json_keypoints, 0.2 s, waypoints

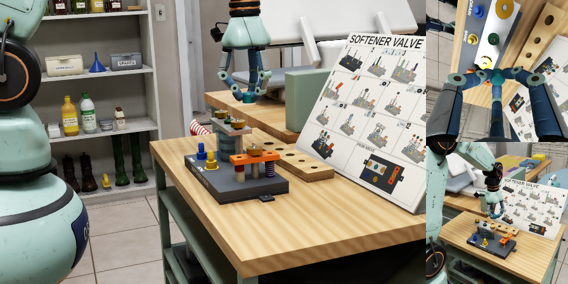R 414 50 170, 0 -1 -100, 100 -3 0, 20, tips 0 -17 146, 16 9 146, -16 9 146. Base. Camera 174 -890 340, 16 95 -26, 98 -19 -5
{"arm": {"points": [413.5, 51.2, 290.3, 394.1, 50.8, 170.2, 434.0, 49.7, 170.4], "thumb": [0.0, -17.3, 145.7], "index": [16.1, 8.9, 145.9], "middle": [-15.9, 9.1, 145.6]}, "base": [0.0, 0.0, 0.000]}

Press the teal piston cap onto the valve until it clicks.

{"arm": {"points": [391.6, 79.3, 289.9, 378.7, 78.7, 169.9, 403.9, 80.6, 169.9], "thumb": [0.0, -4.4, 139.7], "index": [-1.9, -1.0, 135.9], "middle": [1.0, 0.0, 136.6]}, "base": [-0.2, 0.0, 0.000]}
